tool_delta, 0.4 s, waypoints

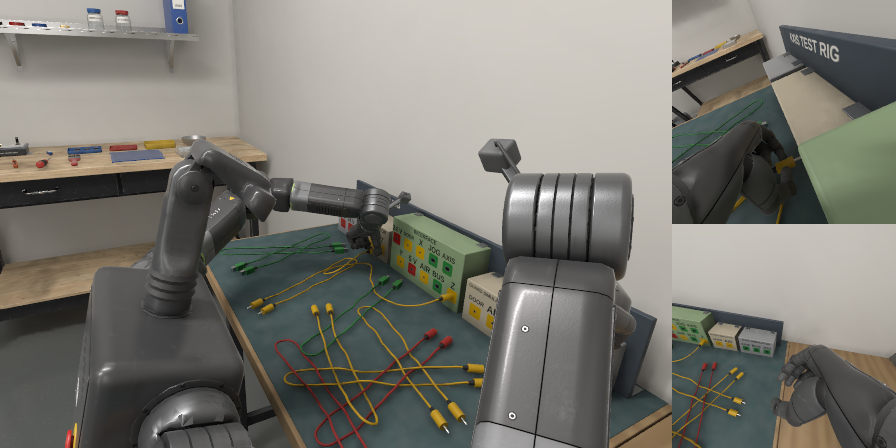R 223 261 400, -14 88 46, 95 0 30, 25, tips 15 27 124, 21 66 125, 4 67 125, -12 68 122, -28 69 109. L 114 505 1111, 26 95 15, 49 1 -87, 3, tips 18 -32 107, 19 -55 110, 7 -45 62, -10 -42 56, -22 -42 51. Base. Camera 531, 1 35 94, 100 -2 0

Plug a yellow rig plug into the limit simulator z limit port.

R500498499500500500501t500500500i500500500m500499500r500500500l500500500 L507500501500500500497t501486491i504518487m500500500r500500500l501501501 B500500500
